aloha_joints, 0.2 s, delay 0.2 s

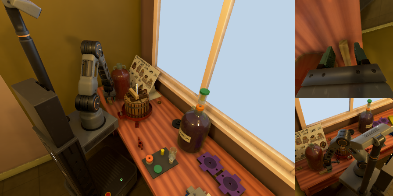R joints -30 28 133 0 20 149, 340 159 46, -1 -1 -100, -88 48 0, 54. Torso joints 477. Base. Camera -303 -705 874, 64 47 -61, 60 -80 2
[-0.519, 0.490, 2.317, -0.008, 0.344, 2.594, 0.58, 0.477, 0.000, 0.000, 0.000]

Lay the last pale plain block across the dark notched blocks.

[-0.521, 0.565, 2.302, -0.011, 0.283, 2.592, 0.15, 0.477, 0.000, 0.000, -0.001]
